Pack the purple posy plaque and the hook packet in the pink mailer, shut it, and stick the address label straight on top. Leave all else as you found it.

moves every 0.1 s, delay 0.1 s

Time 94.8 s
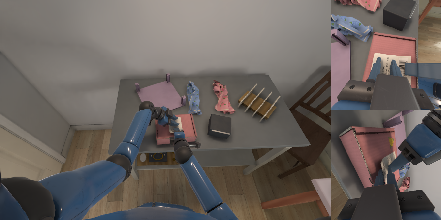C554 R518701358491557582494418557012e560654241 L519702374566574513511508401029e462644291

R516488473 L500498500
R528480468 L501493497
R532477467 L502485485
R531478469 L503483472
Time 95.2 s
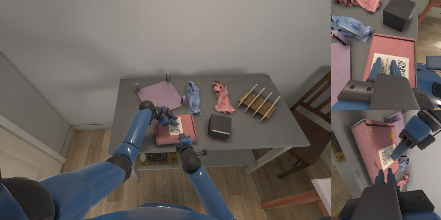C554 R528694345491557581494418557026e567652224 L519699371566574513511508401029e461645286

R523483476 L502495474
R514490485 L501508485
R506496495 L500514495
L500514500
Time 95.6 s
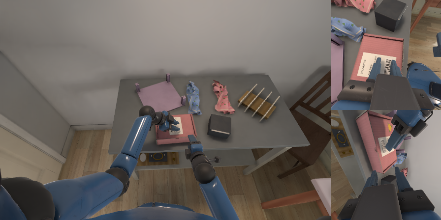C554 R535689338491557582494418557050e569650216 L520701365566574513511508401029e461648281

R500500502 L500510501
L500506500
hold
hold
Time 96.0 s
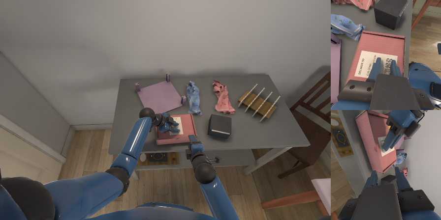C554 R535689338491557582494418557050e569650216 L520703365566574513511508401028e461648281

hold
hold
hold
L500497500
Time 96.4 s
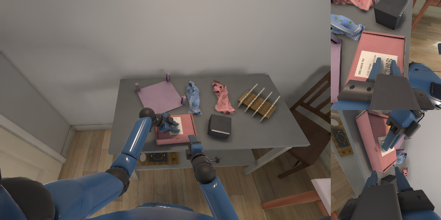C554 R535689338491557582494418557050e569650216 L520703364566574513511508401029e461648280

L499489500500499500531
L491476499500496499500
L482467498500492498500
L477463498501490498500
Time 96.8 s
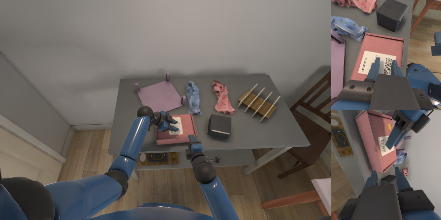C554 R535689338491557581494418557050e569650215 L516694363566573517517508402048e458650275

L478463497501490498500
L479465498501491498500
L481469498500492498500
L486478499500494499500
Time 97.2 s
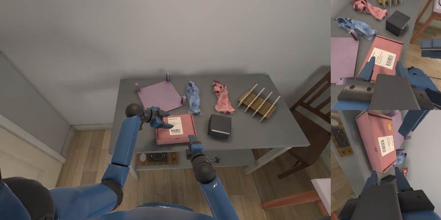C554 R535689338491557582494418557050e569650216 L506677362565571528532508406060e456652269

L492486500500496499500
L496493500
hold
hold
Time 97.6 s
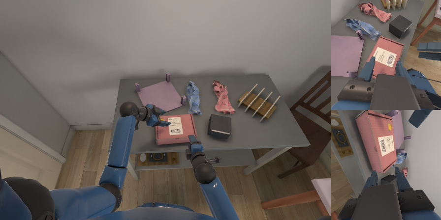C554 R535689338491557582494418557050e569650216 L504674362564570530535508407060e455652268

hold
hold
hold
hold
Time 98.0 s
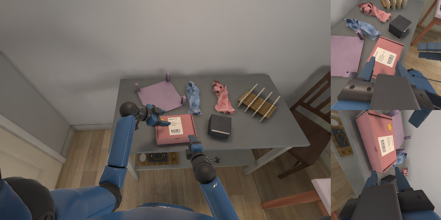C554 R535689338491557582494418557050e569650216 L504675362564570530535508406060e455652268

hold
hold
hold
hold
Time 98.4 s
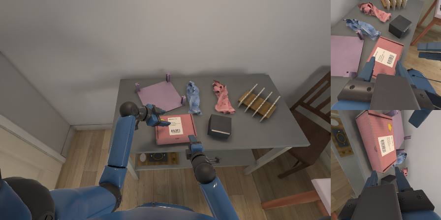C554 R535689338491557582494418557050e569650216 L504675362564570530534508406060e455652268

done
